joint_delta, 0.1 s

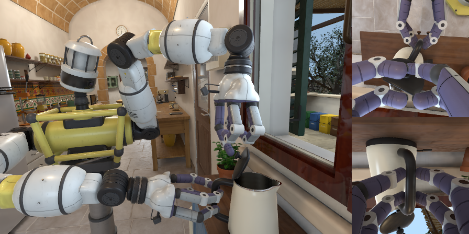R joints 89 -8 -93 77 -74 12 72, 618 538 116, 3 97 -25, -100 3 0, 16, tips 29 -20 234, 29 22 234, -29 18 234, -29 -19 234. L joints 148 -13 125 89 -138 -85 -57, 642 591 295, 9 -14 -99, -99 5 -9, 0, tips 0 0 235, 29 -18 173, -29 -17 174, -29 18 173. Torso joints 458. Camera 1184 320 513, -97 17 -18, 18 98 -5

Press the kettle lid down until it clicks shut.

R496502502502499496496485t500530486i500456478m500460478r500541479 L488505490490506523503500i500500500m500500500r500501501
